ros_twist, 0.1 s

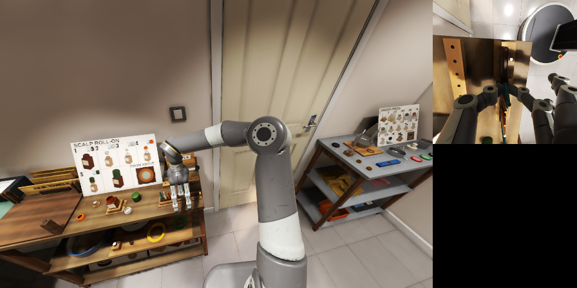R 491 290 62, -10 -2 -100, -99 -13 10, 5, tips 0 -14 175, 30 96 176, 0 14 178, -30 97 175. Base. Camera 27 150 721, 79 -7 -61, -8 -100 0

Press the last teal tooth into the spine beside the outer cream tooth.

twist: {linear: {x: -0.009, y: 0.001, z: -0.041}, angular: {x: 0.00, y: 0.00, z: 0.00}}
gripper: {position: 0.000}
thumb: {thumb_x: 0.000, thumb_y: 0.000, thumb_z: 0.000}
index: {index_x: 0.000, index_y: 0.000, index_z: 0.000}
middle: {middle_x: 0.000, middle_y: 0.000, middle_z: 0.000}
ring: {ring_x: 0.000, ring_y: 0.000, ring_z: 0.000}
cmd_vel: {linear: {x: 0.000, y: 0.000}, angular: {z: 0.00}}
